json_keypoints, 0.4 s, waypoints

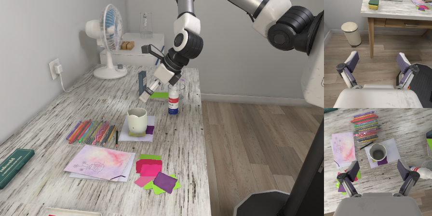R 429 -502 172, 32 -49 -81, -84 -54 0, 96. L 490 340 46, 57 -72 -40, -77 -64 5, 96. Camera 820 61 503, -54 -68 -49, -78 62 1
{"right": {"points": [391.2, -442.8, 269.2, 477.9, -470.5, 171.9, 380.7, -533.5, 172.1]}, "left": {"points": [421.6, 425.4, 94.5, 445.9, 302.4, 49.1, 534.9, 376.7, 43.8]}}

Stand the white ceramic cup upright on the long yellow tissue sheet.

{"done": true}
